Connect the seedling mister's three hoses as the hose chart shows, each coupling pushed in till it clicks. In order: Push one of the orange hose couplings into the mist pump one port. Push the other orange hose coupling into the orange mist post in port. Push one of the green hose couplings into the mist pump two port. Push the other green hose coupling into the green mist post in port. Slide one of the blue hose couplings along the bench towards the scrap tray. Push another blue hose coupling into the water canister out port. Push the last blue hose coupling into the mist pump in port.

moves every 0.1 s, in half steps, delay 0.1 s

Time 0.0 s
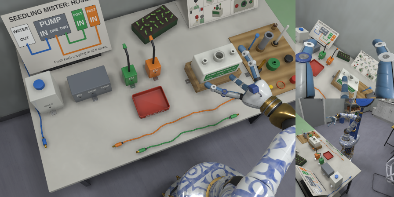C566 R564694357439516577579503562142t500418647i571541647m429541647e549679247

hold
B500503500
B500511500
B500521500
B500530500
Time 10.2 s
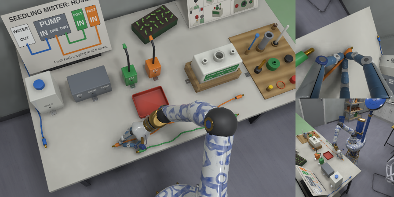C566 R478809331429564471437462568008t500489646i510506647m490506647e556702317

R498472501t500506497
R497456502502502499500i496497498
R491440505502504499500
R486428511501510497500t500504498i500499500m506496497
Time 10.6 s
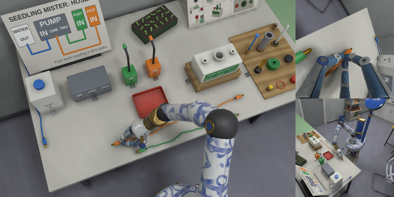C566 R477803332429565472438462568002t500490647i505503645m491506647e556698314

R478426522503520493500
R471432529504528491500
R465446535503534489500t500505498i499499499
R462462537500536488500i498499499m507495496
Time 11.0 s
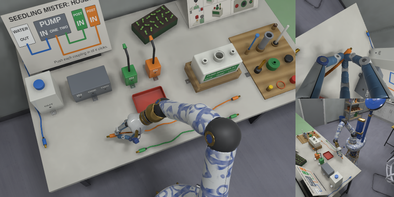C566 R473788336430569482445464575002t500490647i505503645m491506647e552687302

R463478539501538490500
R465490535501538490500t500506497i497499498m508494495
R467500534500540493500i497498498
R467504531501540495500
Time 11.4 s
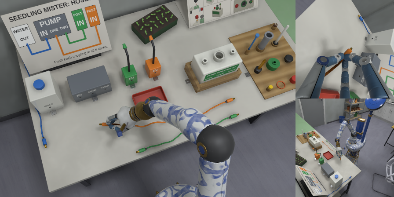C566 R465783345434575501465467588002t500490647i505503645m491506647e545682296

R473510528501540497500t500506497m508494495
R475512524502538499500
R477516523501538502500
R477520521502538503500
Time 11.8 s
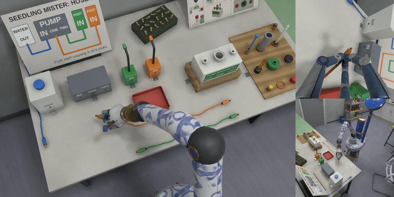C566 R459785351438576520491468594001t500490647i504502644m491506647e539682295

R483526518505538504500
R486526515506538506500
R487518517508538509500
R484514516510536513500
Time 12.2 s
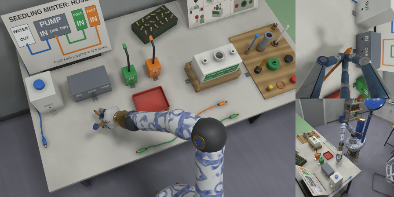C566 R455790356444574538518466592001t500490647i504502644m491506647e546690307

R485518514513536513500
R488518514513536513500
R487518513514534512500
R487518513516534511500
